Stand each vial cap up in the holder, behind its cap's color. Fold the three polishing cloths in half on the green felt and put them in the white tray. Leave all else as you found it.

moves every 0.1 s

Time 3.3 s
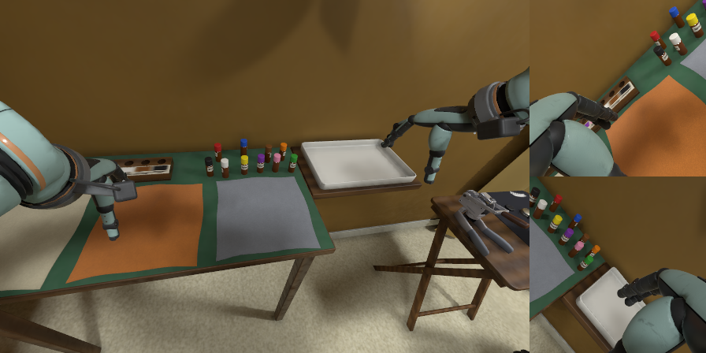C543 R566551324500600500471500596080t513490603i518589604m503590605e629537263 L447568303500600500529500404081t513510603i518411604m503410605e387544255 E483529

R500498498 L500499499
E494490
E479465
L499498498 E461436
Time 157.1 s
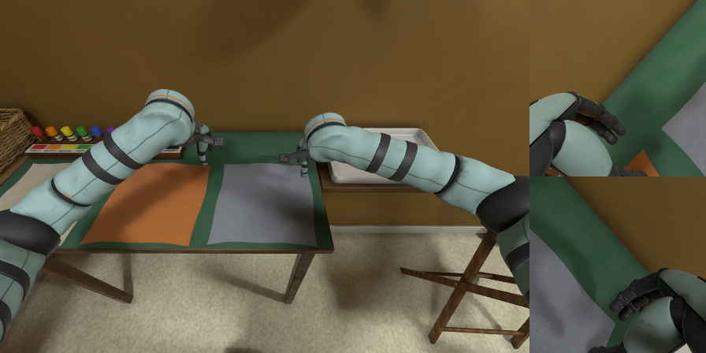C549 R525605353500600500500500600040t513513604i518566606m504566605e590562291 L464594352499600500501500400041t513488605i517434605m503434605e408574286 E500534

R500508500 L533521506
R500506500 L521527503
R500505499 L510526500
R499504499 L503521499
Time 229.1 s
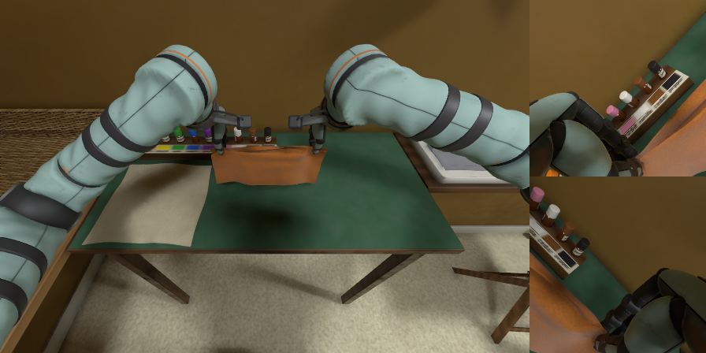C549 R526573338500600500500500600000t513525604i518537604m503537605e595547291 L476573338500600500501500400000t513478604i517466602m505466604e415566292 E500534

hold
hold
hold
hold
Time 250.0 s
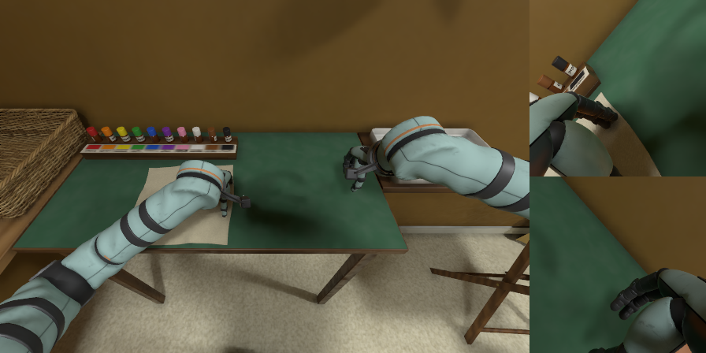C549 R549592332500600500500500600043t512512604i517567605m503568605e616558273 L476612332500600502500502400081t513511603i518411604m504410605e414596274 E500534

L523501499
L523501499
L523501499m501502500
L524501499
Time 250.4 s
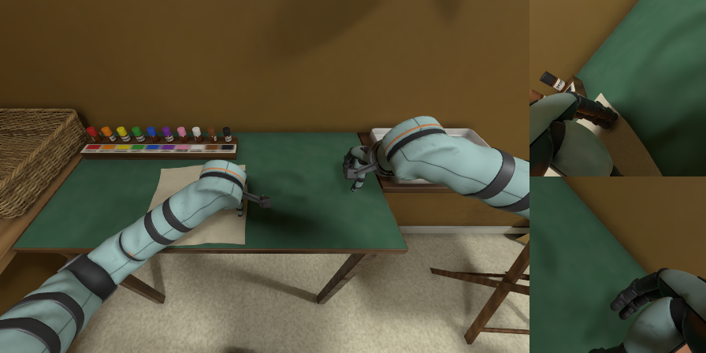C549 R549592331500600500500500600043t512512604i517567605m503568605e615558273 L485612332500600502500502400081t513511603i518411604m503410605e422597277 E500534

L523501499
L523501499
L523501498
L522501498
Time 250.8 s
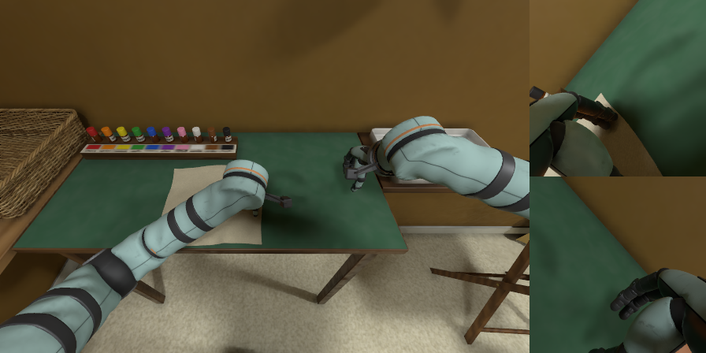C549 R549592331500600500500500600043t512512604i517567605m503568605e615558273 L495612332500600502500502400081t513510603i518411604m503411605e431597279 E500534

L520500499t505498501
L517500499m502501500
L515500499
L512500499t504497501m501500500
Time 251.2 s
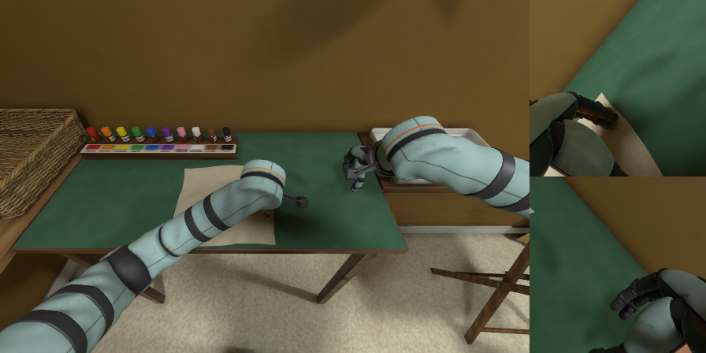C549 R549592331500600500500500600043t512512604i517567605m503568605e615558273 L502612332500600502499502400081t514510603i518411604m504411605e437597280 E500534

L508500499
L505500499t503498501
hold
hold
Lm500499500
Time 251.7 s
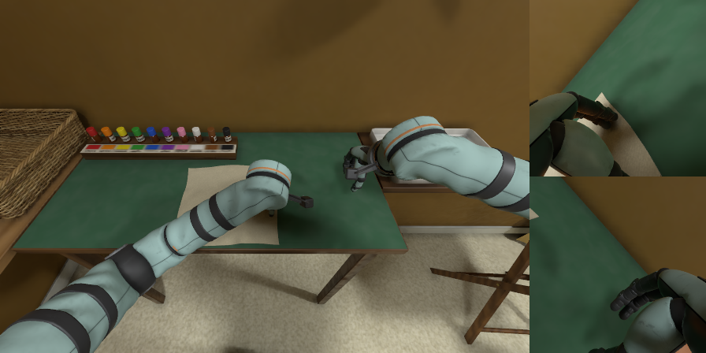C549 R549592331500600500500500600043t512512604i517567605m503568605e615558273 L504612332500600502499502400081t513510603i518411604m504411605e440596280 E500534

L500500499
R499502499t500497500i500503500m500502500 L500497499t501493501i500508501m500506500
R498507499 L500490499t501488501i500514501m500512500
R495513499 L497482499t499488501i500514501m500512500
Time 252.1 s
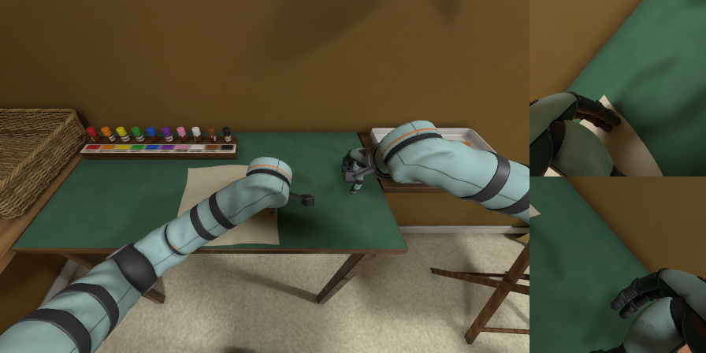C549 R549595331500600500500500600047t512509604i517570605m503569605e615559273 L504609332500600502500502400069t514501605i518422605m504419605e440596280 E500534

R489518498 L492475499t499488500i500511500m499512500
R481516499500499500500 L482477498500498500500t499496500i500504500m499505500
R472509499501498500500 L471485497t500496500i500503500m500505500e485501498
R467503500501498500500 L463493497500498500500t500496500i500502500m500501500e475503496
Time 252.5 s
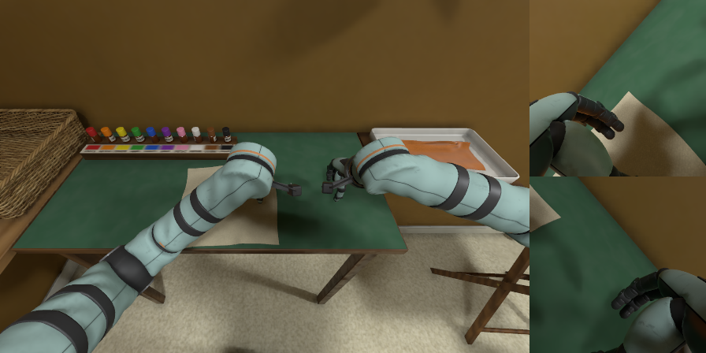C549 R539601331500600500498500600048t512509604i517570605m503570605e609565276 L494602332500600503501503400054t513494605i518428606m503427605e438596280 E500534

R465500500 L460497497500498500500t500488500i500507500m500504500
R465499500500498500500 L461498497500498501500t500498500i500501500m500502500
R465498500501498500500 L461498497499498501500t500495500i500504500m500504500
R465498499501498500500 L461499497499498500500t500504500i500497500m500501500
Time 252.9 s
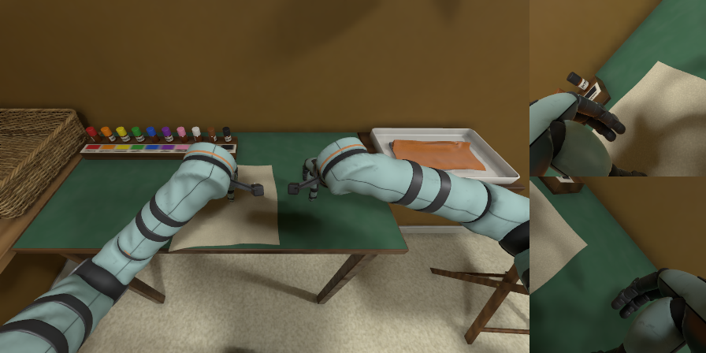C549 R525601332500600501496499600048t512509604i517570605m503570605e598568285 L477601330500600502504502400044t513488605i518433606m503430605e426599276 E500534

R465498500 L461499496500498500500
R465499500500498500500 L461499496500497501500
R466498500501498500500 L461498497
R467501499 L463501497499498500500
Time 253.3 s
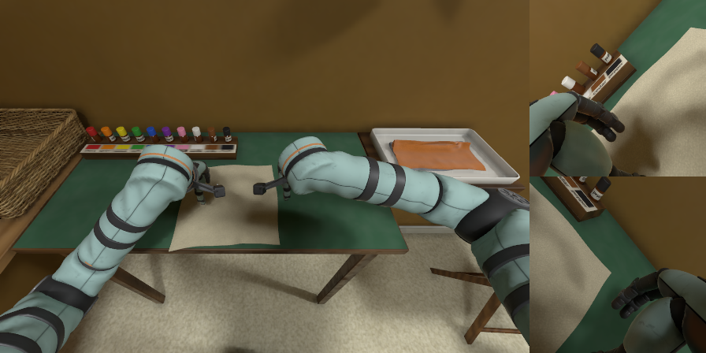C549 R510601332501600501493499600048t512509604i517570605m503570605e585569291 L460601329500600502507502400049t513491605i518430606m503430605e414600270 E500534

R470507499 L465506497
R478513499500499501500 L473511498
R488516499 L485516498
R496515499 L495515498
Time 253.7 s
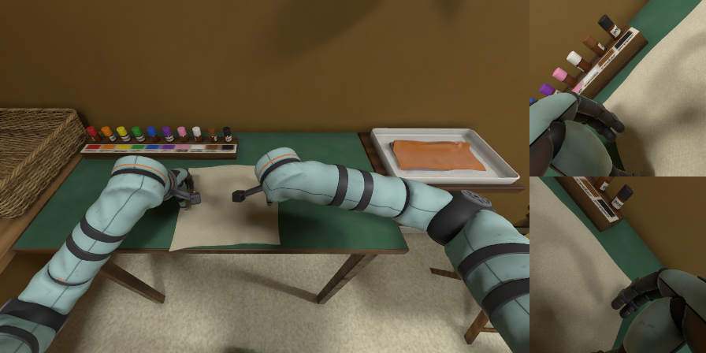C549 R501608332500600501492499600048t512509604i517570605m503570605e577572293 L451608329500600501508501400049t513491605i518430606m503430605e405601262 E500534

R500509499 L500510499
R501504499 L501505499
hold
hold
hold
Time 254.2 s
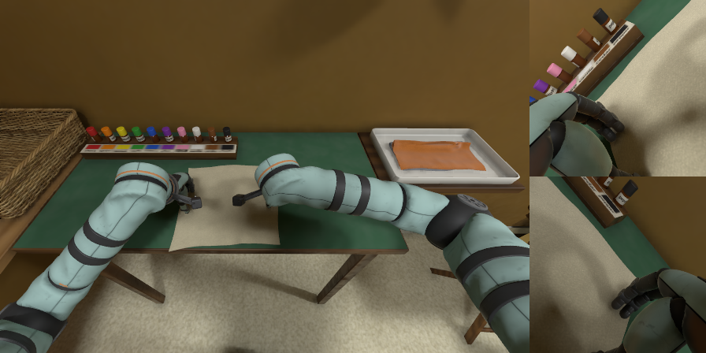C549 R501610332500600501492499600048t512509604i517570605m503570605e576574292 L450610329500600501508501400049t513491605i518430606m503430605e404602260 E500534

R501500499 L501499500
R501503499 L501501500
R501504499 L501502499500501500500
R501504499
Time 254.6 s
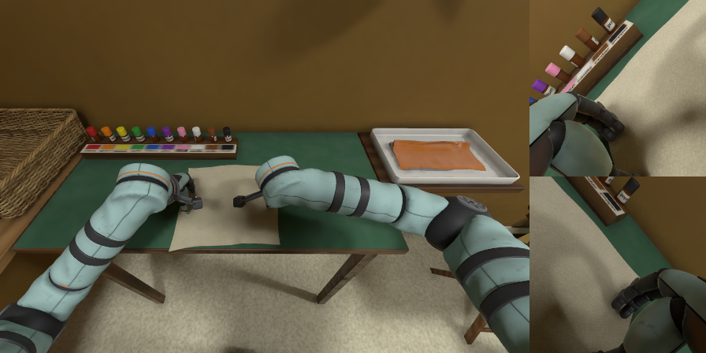C549 R501611332500600501492499600048t512509604i517570605m503570605e576575292 L451611329500600501508501400049t513491605i518430606m503430605e404602260 E500534

R501504499 L500500499
R501505499
R501504499m501501501 L501500500
L501501500
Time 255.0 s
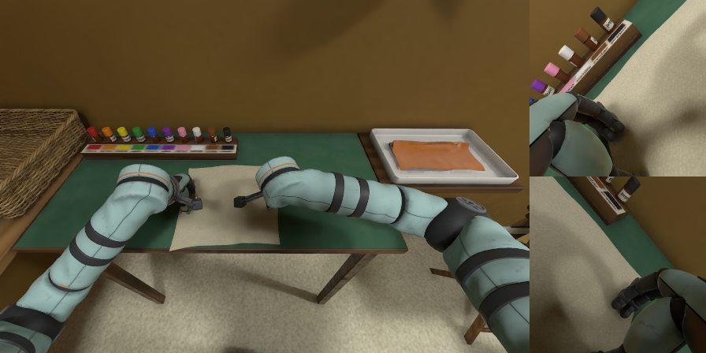C549 R501612333500600501492499600048t512509604i517570605m503570605e576575292 L451612329500600501507501400049t513491605i518430606m503430605e404602260 E500534

R501503499501500499500t501499501
Lt500501499
R501503499 Lm500499500
hold
Rt500498500
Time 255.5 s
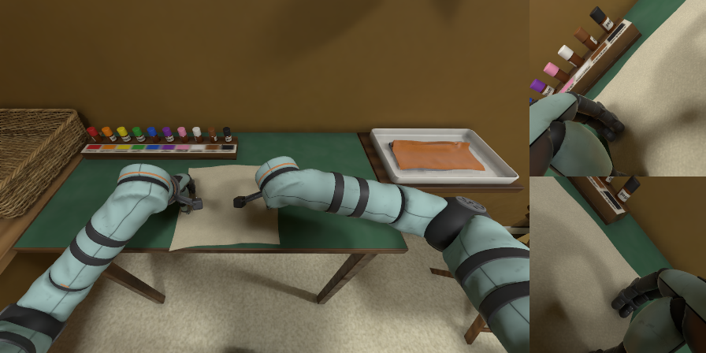C549 R502612333500600501492499600048t513509605i517570605m504570605e576575292 L451612329500600501507501400049t513492604i518430606m503430605e404602260 E500534

hold
Rm499501500
Rt500504500i500495500m499495500 Lt500494501i500505500m500505501
R501503499t500505500
Ri500495500m500495500 Lm500505500
Ri500495500m500498500 Li500505500m500501500
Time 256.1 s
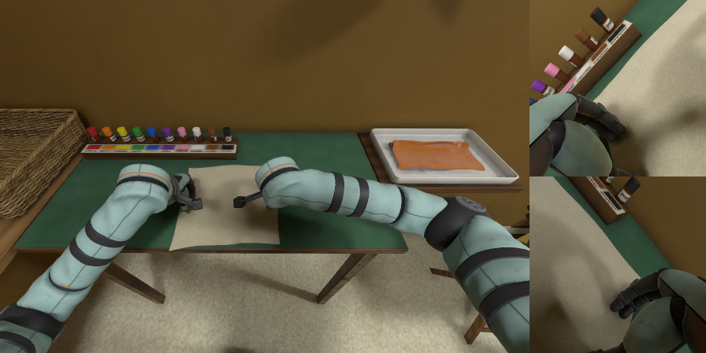C549 R501612333500600501492499600045t513510604i517566605m503569606e576575292 L451612329500600502507502400045t513490605i518434606m503431606e404602260 E500534

Rm500499500 Li500506500
Rt500501500i500496501
Ri500496501m500499500 Lt500496500i500506500
Ri500496500 Li500506500
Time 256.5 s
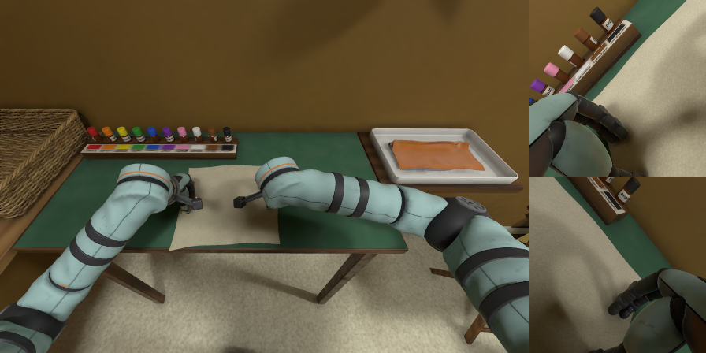C549 R501612333500600501492499600043t513510604i517561606m503569606e576575292 L451612329500600501507501400041t513489605i518440606m503432605e404602260 E500534

Ri500493500 Lt500495500i500506500
Lt500500499i500506500
Ri500497499 Li500507500
Rt500510499i500492498m500496499 Li500507500
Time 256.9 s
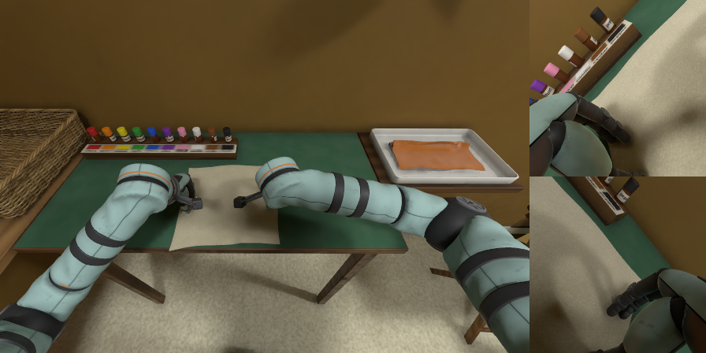C549 R501611333500600502492498600043t513509604i518560606m503568606e576575292 L451611329500600501508501400038t513489604i518445606m503432605e404602260 E500534

Rt501518498i500488497m500494499 Lt500499500i500505499m500501500
Rt501524496i500485496m500492498 Lt501490499i500508497m500504499
Rt501523496m500493499 Lt501482498i499513495m500507499
Rt501522495i500493497m500494499 Lt500496500i500503499m500505500
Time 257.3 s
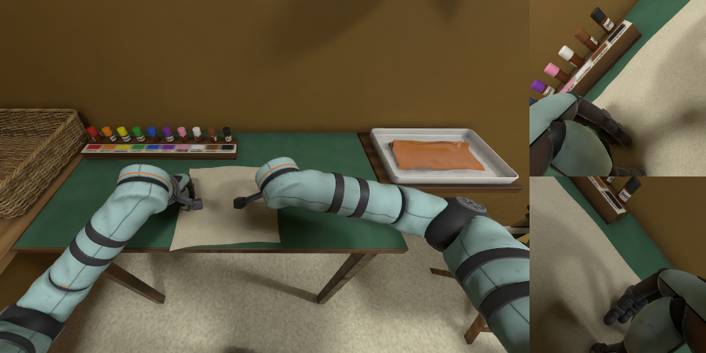C549 R501612332500600501492499600021t513520604i518546602m503561604e576575292 L451612329500600502507502400026t513483604i518453604m503435605e404602260 E500534

Rt501517496i499494499m500495500 Lt500497501i500497501m500504500
Rt501512497i499495499m500495499 Lt499499501m500504500
Rt501508498i500495499m500495500 L501501499m500504501
Rt501509497i500493498m500495500 Lt499496500m500505500
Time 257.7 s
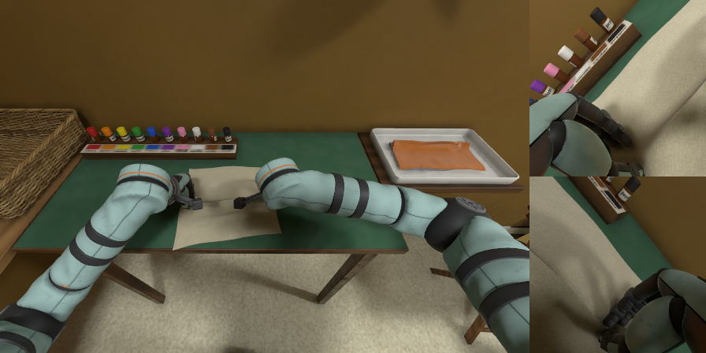C549 R502612333500600502492498600006t513531601i517543602m504556603e576575292 L451612329500600501507501400022t513479604i518450605m503439605e404602260 E500534

R501502499t501510497i500492498m500495500 L500501499t500495500m500505500
Ri499491497m500495499 L500501499m500501500
Rt501511497i499491497m500494499 Lt500494500
Rt502512496i499490496m500494499 Lt500493498i500503499m500503499
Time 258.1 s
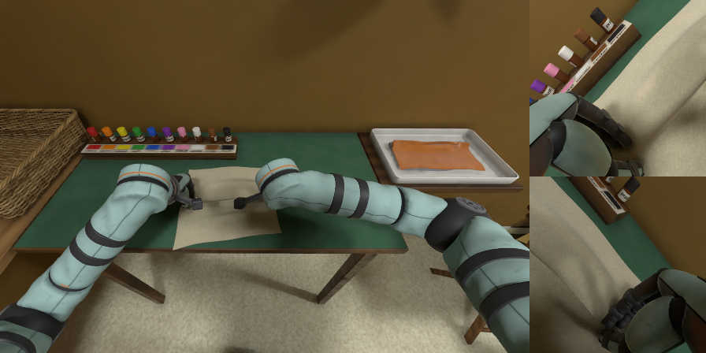C549 R502612333500600502492498600004t513531602i517543604m503554604e576576292 L451611329500600501507501400020t513478605i518450605m503440606e404602260 E500534

Rm500494499 L500501500t501486496i500508497m501506498
Rt502513496i499489496 Lt502479492i499513495m501509497
L500500500t501481493
Rt502514495m500494498 Lm500504499
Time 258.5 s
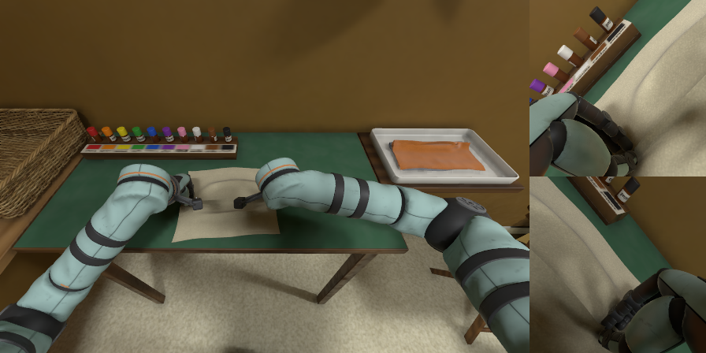C549 R501612333500600502492498600004t512531603i517542604m503553604e576575292 L451612329500600501507501400004t514468602i517456603m504447603e404602260 E500534

R501502499i500488495m501493498 L500500499i500508497
Rt503515494 Lm500502500
Lt501487495i500509497m500503500
Rt504516494i502487495
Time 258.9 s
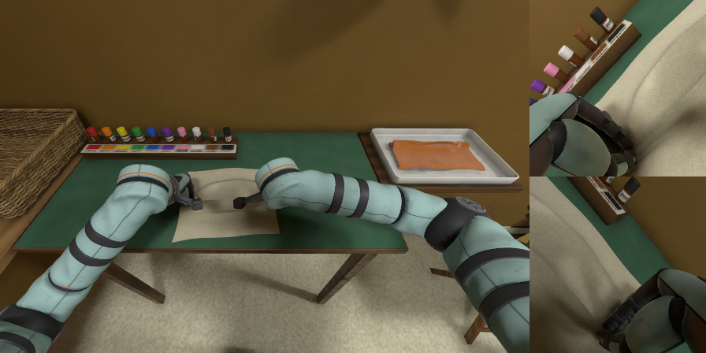C549 R501612333500600502492498600002t511530603i514542605m504548603e576575292 L451612329500600501507501400003t514468602i517456604m504449604e404602260 E500534

Rm500496499 L501501500t501486495i499510496m500503499
Rt504517494
R500502499i501487494m500498500 L500501499t501485494i500511496m500502499
Rt504518494i501486494 Li500511496m500502500
Rm500498500
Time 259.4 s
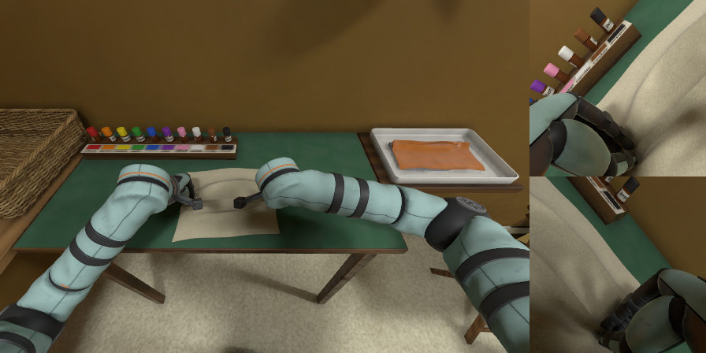C549 R501612333500600502492498600000t511531603i516541605m504545603e576575292 L451612329500600502507502400001t514467603i518456604m504451603e404602260 E500534

Rt503518493 L500501499t501485494i498511495
Rt504519493i499485493m500498500 Li499512495m500502500
L500500499t502484494
Rm500498499
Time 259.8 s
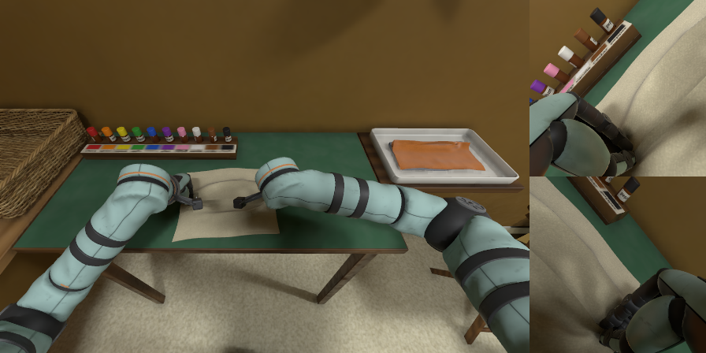C549 R501612333500600502492498600000t511532603i518540605m504545603e576575292 L451611329500600501507501400000t513467603i516456604m504453603e404602260 E500534

Rt504519493i497485493m500497499 Li501513495
Rm500496499 Lt502483493m500502499
hold
hold
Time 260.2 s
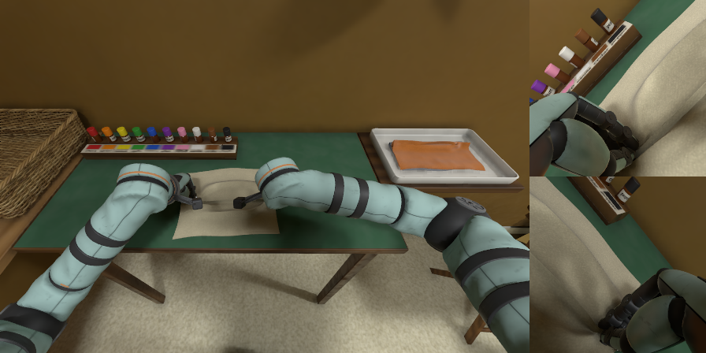C549 R501612333500600502492498600000t511533604i519539605m504545604e576575292 L451611329500600502507501400000t513464602i522460604m504453603e404602260 E500534

Rt504519492 Li494509496m500502499
hold
hold
Li499512494
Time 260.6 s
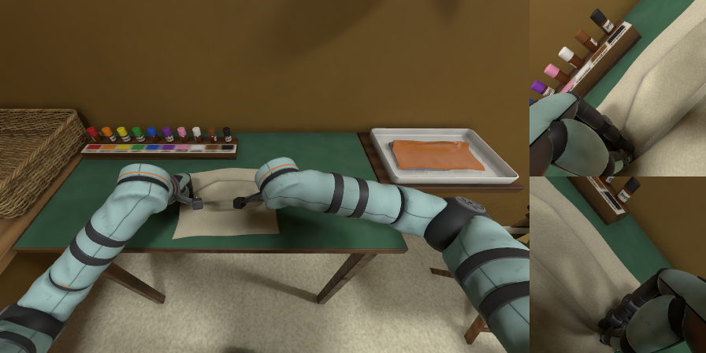C549 R501612333500600502492498600000t511533604i519540605m504545604e576575292 L451611329500600502507501400000t509464602i516459604m504452603e404602260 E500534

R501501500 Li500512495
R501499500 L499500500t505486494
R501497500 L499497500i498510495m500503499
R501494499 L500493500t503489495i498506497m500504499
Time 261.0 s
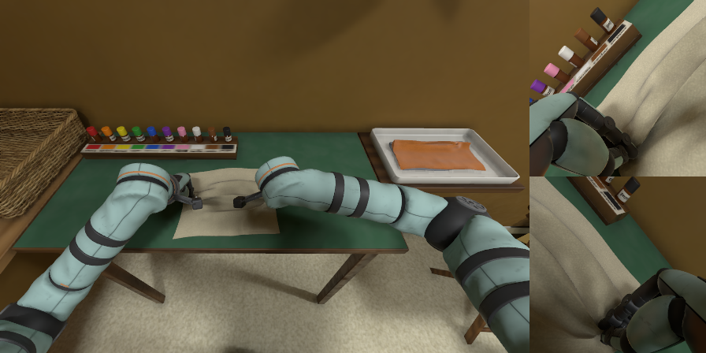C549 R502611333501600502492498600000t511534604i518539604m504545604e576575292 L451611329500600501507501400000t511459601i519465602m504452603e404602260 E500534

R501491498m500495498 L501491499t503489496m500505499
R501489498499500501500 L501489498
R500488499 L500488498500500501500i500508496
R500488499 L500487499
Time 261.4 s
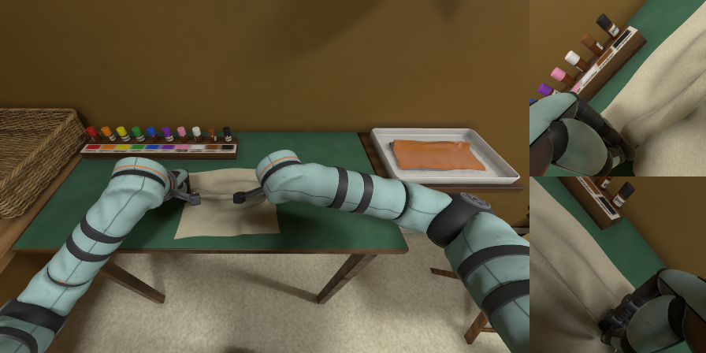C549 R502607332500600501492499600000t510534604i518539604m504545604e576573293 L451607329500600501508501400000t508458600i516464603m503453605e404601262 E500534

R501492499 L501491499
R501496499
hold
hold
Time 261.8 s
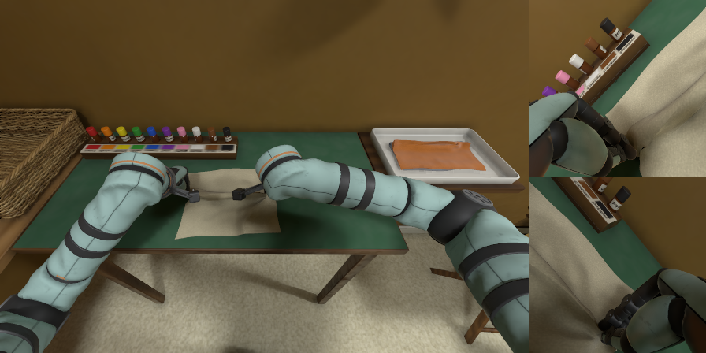C549 R502605332500600501492499600000t510534604i518539604m504545604e577572293 L451605329499600501507501400000t509457601i517464603m503453605e405600263 E500534

L502498500t504496498i501504499m500503499
L504497501t504502500i501497501m500499500
L506497501500500499500t502516503i502487503m500490501
L506497501t501525503i502476503m500488500
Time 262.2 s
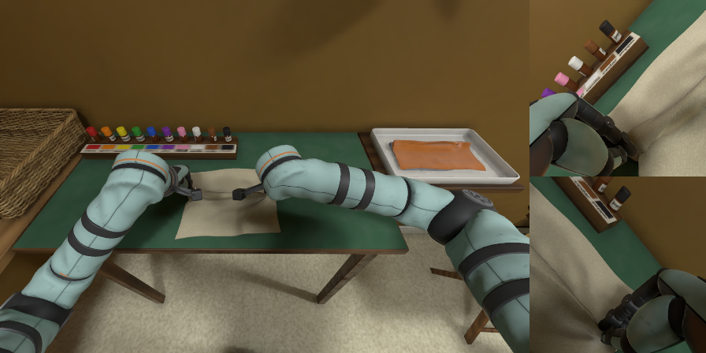C549 R502605332500600501492499600000t510534604i518539604m504545604e577572293 L452605329500600501508501400000t510460601i518462604m503450605e406600264 E500534

L506498501t501526503i503476503m500486501
L506499501t501517501i500484500m500490500
L506499501i499491499
L505500501
